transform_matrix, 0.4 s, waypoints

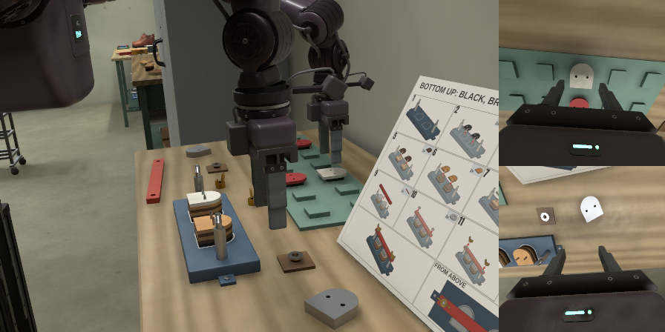R 375 -277 148, 0 0 -100, 7 -100 0, 64. L 593 162 69, 0 0 -100, 2 -100 0, 67. Base. Camera 275 -854 398, 13 94 -31, 99 -16 -7
right matrix: 0.998 0.068 -0.001 0.375 0.068 -0.998 0.000 -0.277 -0.001 0.000 -1.000 0.148; gripper: 0.064
left matrix: 1.000 0.023 -0.002 0.593 0.023 -1.000 -0.004 0.162 -0.002 0.004 -1.000 0.069; gripper: 0.067
base: 0.000 0.000 0.000

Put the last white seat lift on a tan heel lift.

right matrix: 0.998 0.068 0.000 0.375 0.068 -0.998 -0.001 -0.277 0.000 0.001 -1.000 0.148
left matrix: 1.000 0.023 -0.002 0.593 0.023 -1.000 -0.003 0.161 -0.002 0.003 -1.000 0.038
